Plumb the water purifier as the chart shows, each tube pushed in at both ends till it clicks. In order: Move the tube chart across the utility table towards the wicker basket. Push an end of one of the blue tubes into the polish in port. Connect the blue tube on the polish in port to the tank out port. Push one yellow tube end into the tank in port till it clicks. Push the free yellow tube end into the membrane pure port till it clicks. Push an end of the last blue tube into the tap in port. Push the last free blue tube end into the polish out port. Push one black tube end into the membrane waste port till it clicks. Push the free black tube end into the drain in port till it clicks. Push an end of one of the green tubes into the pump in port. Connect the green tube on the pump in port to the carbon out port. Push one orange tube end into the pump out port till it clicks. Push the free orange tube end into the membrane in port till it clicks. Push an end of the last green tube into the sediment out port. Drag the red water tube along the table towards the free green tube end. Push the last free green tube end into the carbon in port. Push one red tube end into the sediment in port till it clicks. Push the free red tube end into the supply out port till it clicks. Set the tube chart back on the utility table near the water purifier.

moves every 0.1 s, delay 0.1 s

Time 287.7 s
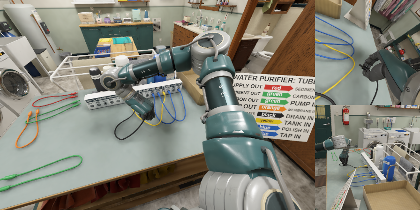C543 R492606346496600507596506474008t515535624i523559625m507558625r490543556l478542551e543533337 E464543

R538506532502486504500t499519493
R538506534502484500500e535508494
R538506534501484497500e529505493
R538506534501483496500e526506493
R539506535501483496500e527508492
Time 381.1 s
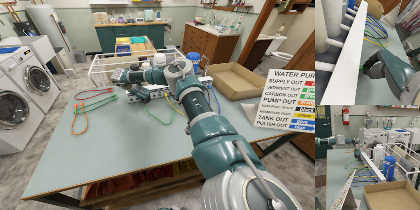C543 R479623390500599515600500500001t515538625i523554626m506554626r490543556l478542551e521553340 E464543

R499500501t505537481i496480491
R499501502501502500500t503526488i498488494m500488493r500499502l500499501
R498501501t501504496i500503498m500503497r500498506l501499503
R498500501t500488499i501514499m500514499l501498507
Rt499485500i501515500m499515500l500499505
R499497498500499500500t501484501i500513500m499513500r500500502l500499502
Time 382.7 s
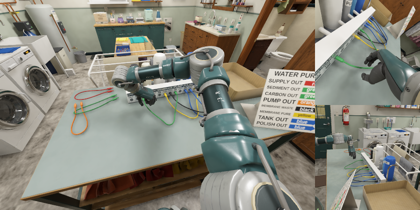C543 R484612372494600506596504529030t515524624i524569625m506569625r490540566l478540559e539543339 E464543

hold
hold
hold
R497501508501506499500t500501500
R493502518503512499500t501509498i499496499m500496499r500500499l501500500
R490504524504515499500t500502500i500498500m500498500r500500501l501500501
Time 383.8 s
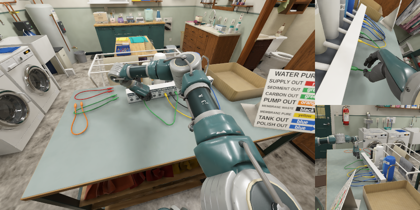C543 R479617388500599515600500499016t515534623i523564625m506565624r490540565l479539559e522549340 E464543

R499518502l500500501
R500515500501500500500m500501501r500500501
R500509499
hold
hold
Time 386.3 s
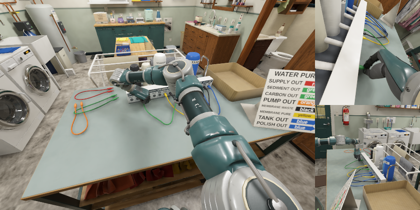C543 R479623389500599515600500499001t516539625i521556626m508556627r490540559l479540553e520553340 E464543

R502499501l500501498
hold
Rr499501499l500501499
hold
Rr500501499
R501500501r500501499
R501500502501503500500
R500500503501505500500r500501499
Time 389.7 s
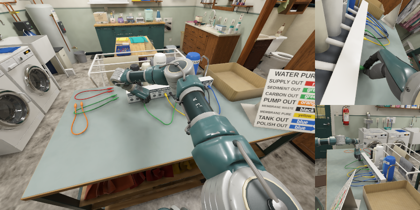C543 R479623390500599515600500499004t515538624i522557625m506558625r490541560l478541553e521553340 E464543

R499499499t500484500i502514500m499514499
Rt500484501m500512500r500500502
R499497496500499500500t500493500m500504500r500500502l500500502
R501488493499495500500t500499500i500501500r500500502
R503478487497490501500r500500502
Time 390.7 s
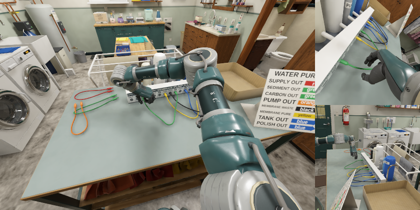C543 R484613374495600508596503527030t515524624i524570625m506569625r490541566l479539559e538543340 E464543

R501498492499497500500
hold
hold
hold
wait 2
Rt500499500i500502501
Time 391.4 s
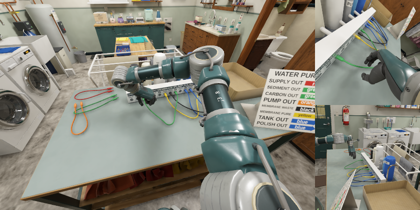C543 R484612372494600507595503530031t515524624i524570625m506569625r490541566l479539559e539543339 E464543

Rt500491502i499510503m499492496
Rt500479502i496523502m499478478
Rt500470499i494529498m499477463
Rt500473497i493524496m498487460
Rm500495473
Ri498505498m501498491
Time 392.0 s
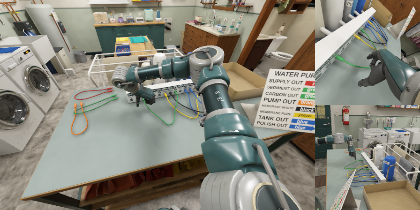C543 R484612372494600507595503530070t515490624i516605624m505545580r490541566l479539559e539543339 E464543

Ri499501499m501499495
hold
R493499495500497500500t500505501i499497500
R480501489500492500500t500510501i499492500
R465502483499485499500t500513501i500490500
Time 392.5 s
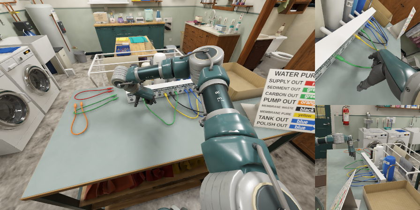C543 R480613371494600506594504535062t515493624i515597626m506544575r490541566l479539559e537543339 E464543

R455503478499479499500t500511499i500492499
R452503476500474499500t500511493i500491491
R453504476500471499500t500512485i500489483
R454503478500470499500t501511484i501490484
R455503478499470499500t501509489i502491491
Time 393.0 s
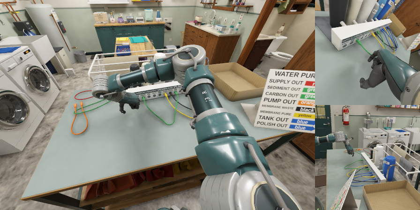C543 R457615359495600502569502573033t516514611i515579610m506544575r490541566l479539559e522542339 E464543

R456503479500470499500t501511495i501491497
R457503479500470499500t500505498i501496498m500500499e475496494
R457503479500471498500t500501499i500498499e477498494
R456503478500471499500t500501500i500498500e478500494
R455504478501470499500
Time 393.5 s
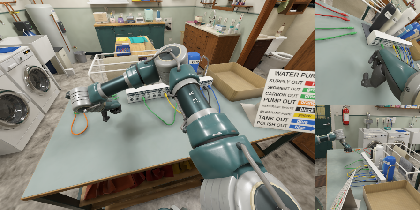C543 R434617348498600499521502598021t516521606i517571607m506544574r490541566l479539559e509541336 E464543

R454503477501470499500t500503500m500500501
R452504476501472499500t501505498i501495498m500500499r500500499
R451504476501474500500t501512496i502488495m500500497r500500497l500500498
R455504478501479500500t500501500i500499500m500499500r500500501l500500501
R463503481500487500500t500497502i499505503m500500502
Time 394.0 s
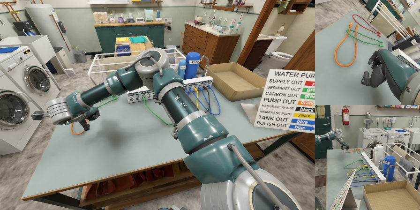C543 R410619337500600500473500596007t517531604i518562605m506543572r490541564l478539558e495544331 E464543

R475501487500493500500i499507503m500500502r500500502
R489500493t500497501
R498500498
hold
hold
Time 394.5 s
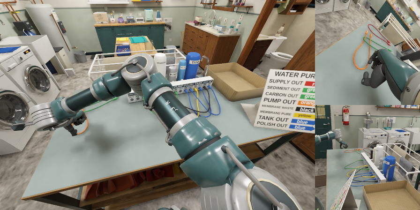C543 R404620334500600500467500595016t517525607i517569608m506543574r490541566l478539560e490545328 E464543

hold
hold
hold
R496509499t500503500i500498500
R492519499t500505498i500495498m500500499r500500499l501500499
R491524499t500502500i500498500m500500501r500499500l501500500
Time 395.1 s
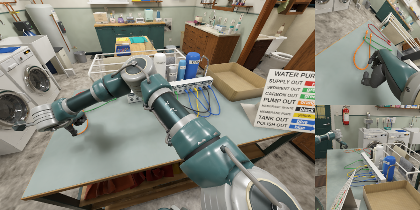C543 R402625334500600500468501595012t517528606i517566607m506543574r490540566l479539560e488548328 E464543

R493522499t500502499i500497499m501500500
R496519499t501508497i501491497m500500498r500500498l500500498
R499516498t500500501i500500501m500501500r500501500l500499500
R500511499t501505499i501495499m500500499r500501499l500500499
R500509499t500496502i499504502m500500502r500500501l500500501
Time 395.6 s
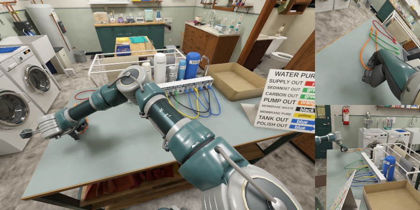C543 R400633334500600500468500595005t518532605i518561606m506544573r490541565l479539559e486553327 E464543

R500505499
hold
Ri499503502
Rt500498501i499503502
Rt500501501i500499502
Rt500504501i500497502
Ri500496501
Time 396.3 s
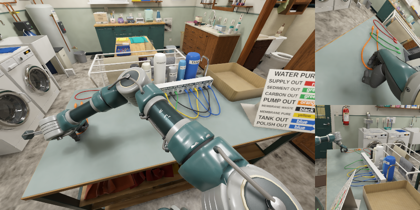C543 R400634334500600500468500595007t517531606i518562607m506543575r490540566l479539560e485554327 E464543

Rt500504500i500495500
Rt500503500i500495500
Ri500496501
Rt500502500i500496501
Rt500502500i500496501
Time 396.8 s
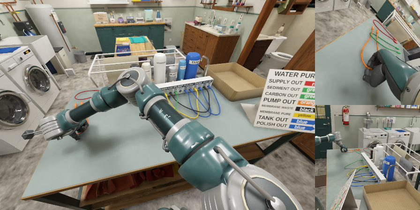C543 R400634334500600500468500595000t517536607i519556608m506543574r490540566l479539560e485554327 E464543

Rt500503500i500495500
R501503497t500503500
Rt500504499i501495499
Rt500505499i501495499
Rt500502499i500498499
Rt501504497i501495497m500500497r500500498l500500498
Rr500500497
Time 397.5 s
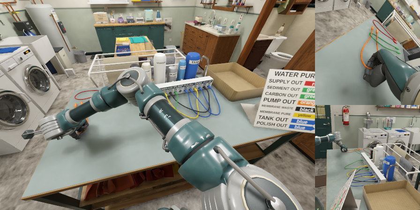C543 R400634334500600500468500595000t517537607i519555608m506543574r490540565l479539559e485554327 E464543

Ri501495498m500500497l501500497
Rm500500497r500500497
Rm500500497r500500497l501500498
Rm500500497l500500498
Rt501505498i501495498m500500497r500500497l500500498
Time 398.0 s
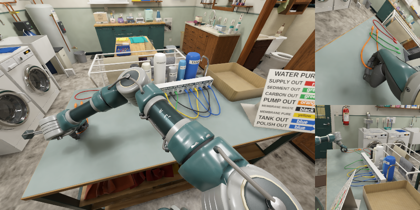C543 R400634334500600500468500595000t518537606i519554607m507544569r491540561l479539555e485554327 E464543

R501500497t501508497i501492497m500500497l500500498
R501497497t501508496m500500497r499501498l500501498
Ri501492496m500500497r499501498l500501498
Rm500501498
Rm500501498r500501498l500501498
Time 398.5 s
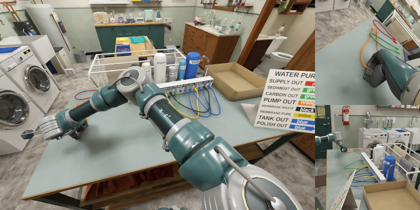C543 R400633334500600500468500595000t518537606i519554608m507545563r490541557l478541551e486553327 E464543

hold
Rr500501499l500501499
R500499497r500502499
R504499486
R509499473
R512500464t501509496
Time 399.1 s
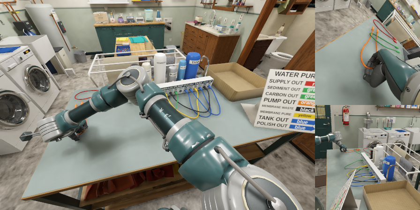C543 R402633329500600500468500595000t518537606i519554608m507545563r490543556l478542551e486552326 E464543

R512500462
R512500461
R513500462
R513500462
R514500462
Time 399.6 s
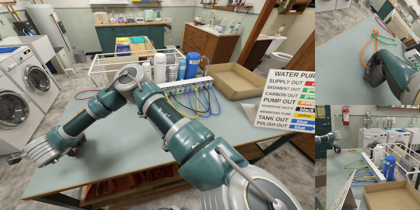C543 R410633308500600500468500595000t517537606i519554608m507545563r490543556l478542551e484551325 E464543

R517500464
R522500467500499500500
R528500474500496500500
R534500481500494499500
R537500489500494499500
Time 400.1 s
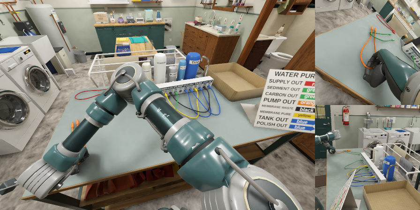C543 R422633295500600500463500593000t517537606i519554608m507545563r490543556l478542551e485549326 E464543

R539500494500494500500
R539500498500495500500
R539500500500496499500
R539500502500496499500
R538500503500497500500
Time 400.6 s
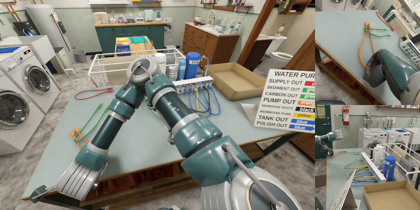C543 R442633294500600500455500589000t518537607i519554608m507545563r490543556l478542551e496547332 E464543

R536500503500497500500
R531500502500497499500
R519500501
hold
hold
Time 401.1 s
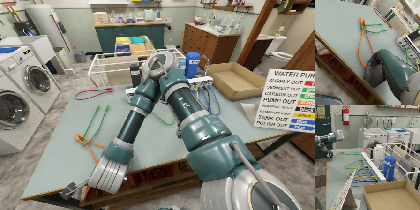C543 R455633296500600500452500588000t518537607i519554608m507545563r490543556l478542551e506546336 E464543

hold
hold
hold
hold
R496487501
R491473504
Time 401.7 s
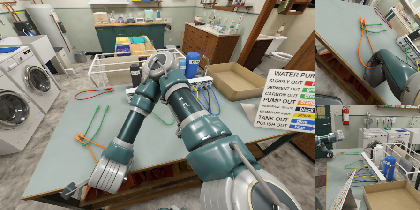C543 R454631296500600500452500588000t518537607i519554608m507545563r490543556l478542551e506544336 E464543

R489464505e511471497
R488463506e512472496
R487463507e513475496
R486464507e514477497
R485464507e512478496
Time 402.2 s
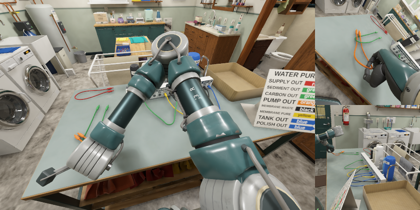C543 R448613300500600500452500588000t518537607i519554608m507545563r490543556l478542551e512531334 E464543

R485464508500500501500e512480495
R484465508
R484466509
R482467510
R480468511
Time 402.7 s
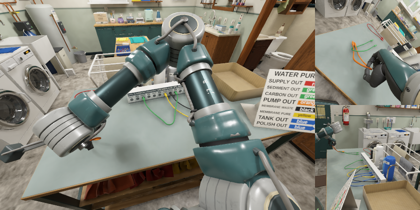C543 R439595306500600500452500588000t518537607i519554608m507545563r490543556l478542551e516522331 E464543

R478470513500501500500
R477473514
R475475515500501500500
R474476516500501500500
R475475516501502501500
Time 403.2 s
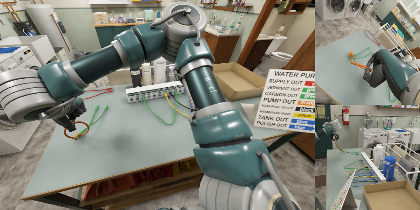C543 R427581314500600499453501588000t518537607i519554608m507545563r490543556l478542551e513518328 E464543

R477473514501502501500
R481470513500503500500
R484467512500503500500
R487465511501504500500e493488489
R489464509501504500500e492487488
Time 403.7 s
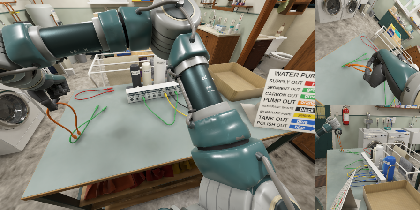C543 R417565321500600500458500591000t518537607i519554608m507545563r490543556l478542551e508514324 E464543

R491465508500504501500e493489490
R492470507500504501500
R495482504
hold
hold
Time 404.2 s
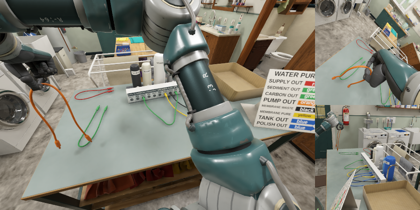C543 R414553325500600500463500593000t518537607i519554608m507545563r490543556l478542551e506510320 E464543

hold
hold
hold
hold
hold
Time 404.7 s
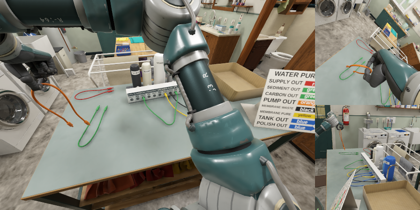C543 R414553325500600500463500593000t518537607i519554608m507545563r490543556l478542551e506510320 E464543

hold
hold
hold
hold
R502500500
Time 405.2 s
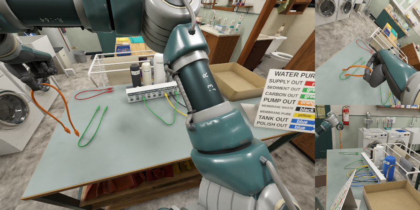C543 R414553325500600500463500593000t518537607i519554608m507545563r490543556l478542551e506510320 E464543

R511500506500502500500
R522501514500503500500
R531501520500504500500
R535502523500505500500
R536502523500506499500
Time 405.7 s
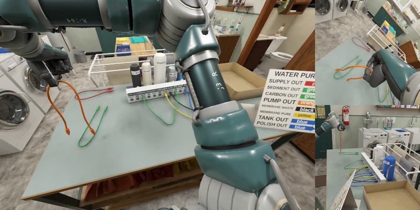C543 R428554334499600500469500595000t518537607i519554608m507545563r490543556l478542551e517511325 E464543

R535502523500506499500
R535502523500505500500
R536503523500505500500e534506506
R536503523500505499500
R535503523500505499500
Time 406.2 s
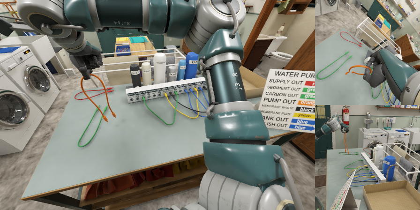C543 R444555346500600500478500597000t518537607i519554608m507545563r490543556l478542551e534514328 E464543

R534505522500506500500
R531510520501507500500
R522519511501506499500
R511528501500505499500
R504533491500506500500
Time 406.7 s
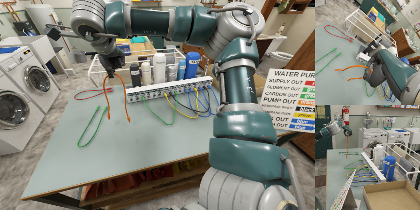C543 R457563354500600500488500599000t518537607i519554608m507545563r490543556l478542551e545520331 E464543

R502535484500507500500e498506504
R502535477500507500500
R502535473500506500500
R503536469
R503537466
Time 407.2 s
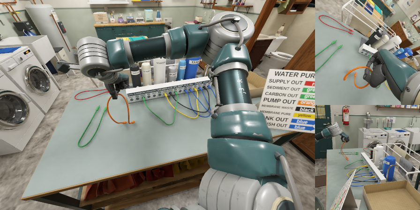C543 R459582343500600500498500600000t517537607i519554608m507545563r490543556l478542551e542524333 E464543

R503537464
R503536464
R503536464e480507503
R503536464500501499500e476508504
R503537464e471512504
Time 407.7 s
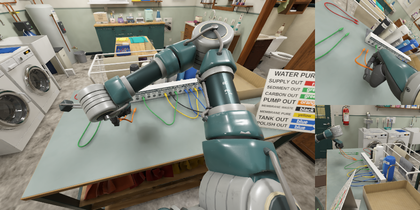C543 R461603323500600500499500600000t517537607i519554608m507545563r490543556l478542551e532528336 E464543

R503538465
R503538466
R503538467
R503535469
R503531473
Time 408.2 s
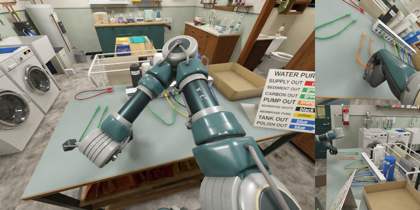C543 R463621308500600500499500600000t517537607i519554608m507545563r490543556l478542551e515538337 E464543

R502525478
R501520483
R501518486
R501517488
R501511492
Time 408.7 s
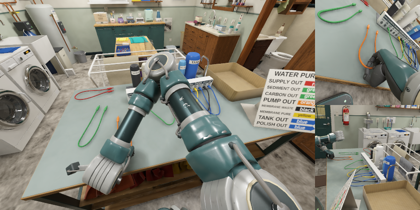C543 R464633300500600500499500600000t517537607i519554608m507545563r490543556l478542551e504548336 E464543

hold
R500501498
hold
Rt501508496
Rt500502498i500499498m500500502r500499502l500499501
Rt499491500i498512500m500499507r500498506l501499503
Rt499485500i498520501m500499507r500499506l501498507
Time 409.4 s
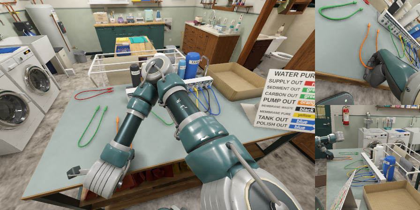C543 R464634299500600500499500600000t517536606i519556607m507544566r490542558l478541552e503549336 E464543

Rt499484501i497521501r500498508l500499505
Rt499487501i498517500m500500506r500499505
Rt500494500i499512500l500500502
Rt500497500i499507500l501499502
Rt500494501i499508501l501500502
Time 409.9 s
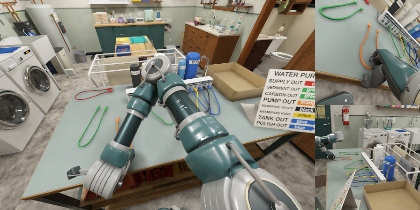C543 R464633299500600500499500600028t516519606i516580606m507543574r490540566l478539558e503549336 E464543

R500501498t499489507i498511508l500500501
R500500496t498488507i498510509
R501496492t499489507i499509509
R501491489t498491505
R501481492t500497502i499504503
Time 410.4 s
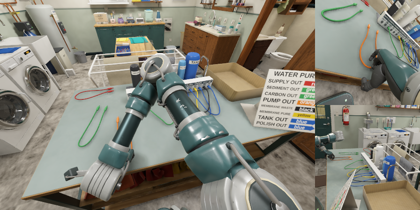C543 R464630296500600500499500600047t514505615i514592617m507544575r490540566l478539559e502547335 E464543

R500470496500500500500t501503499i500496500e506475498
R500465499t501505498i500492498e509461495
R499468500i501493498e510461494
R499480500i501496498e508476496
Rt500501500
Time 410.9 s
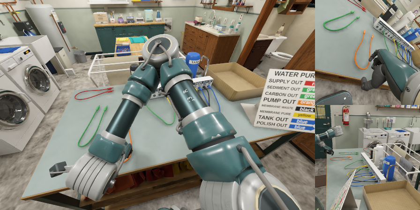C543 R464616297500600500499500600038t515510613i515584615m507544575r490540566l478539559e505533333 E464543

hold
R500500499
hold
Rt501498503i500503504m499500504
Rt502492508i502510509m498504522
Rt501485510i506517510m498528543
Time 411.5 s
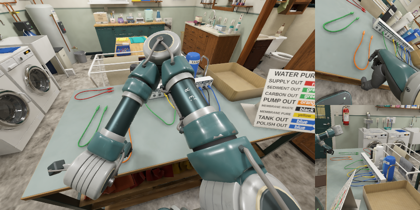C543 R464616297500600500499500600043t516508617i516588619m505543582r490540566l478539559e505532332 E464543

Rt500482506i505515506m501552543
Rt499486502i504508502m501555526
Rt500493500i504504499m501534506
Rt499497499m501516500
Ri502503499
